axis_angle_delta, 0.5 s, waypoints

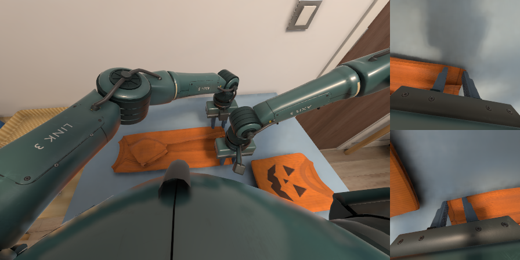R 316 -147 26, 1 0 -100, -1 100 0, 34. L 485 -145 25, 0 -1 -100, 0 -100 1, 34. Base. Head -6 52. Camera 104 -8 487, 62 -6 -78, -10 -99 0

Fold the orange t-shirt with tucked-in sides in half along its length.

right position: 0.0 0.0 -0.7
left position: 0.1 0.0 -0.7; rotation: -0.05 -0.98 0.18 0.1
base: 0.0 0.0 0.0
